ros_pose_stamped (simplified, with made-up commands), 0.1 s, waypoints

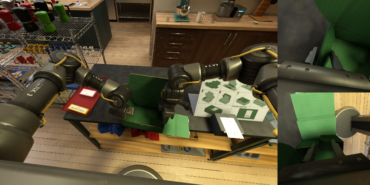R 436 -110 81, -9 1 -100, -100 0 9, 49. L 477 115 41, 48 -3 -88, -2 -100 2, 43. Base. Camera 125 7 654, 64 6 -76, 10 -100 0
right_pose: {position: {x: 0.4364, y: -0.1102, z: 0.0810}, orientation: {x: 0.706, y: -0.707, z: -0.036, w: 0.029}}
right_gripper: {position: 0.0487}
left_pose: {position: {x: 0.4770, y: 0.1150, z: 0.0410}, orientation: {x: 0.969, y: -0.006, z: 0.248, w: 0.013}}
left_gripper: {position: 0.0432}
base: {forward: 0.0000, left: 0.0000, turn_left: 0.000}

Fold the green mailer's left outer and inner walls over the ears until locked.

right_pose: {position: {x: 0.4365, y: -0.1111, z: 0.0734}, orientation: {x: 0.705, y: -0.707, z: -0.036, w: 0.031}}
right_gripper: {position: 0.0492}
left_pose: {position: {x: 0.4839, y: 0.1209, z: 0.0378}, orientation: {x: 0.968, y: -0.004, z: 0.251, w: 0.006}}
left_gripper: {position: 0.0386}
base: {forward: 0.0003, left: 0.0000, turn_left: 0.000}
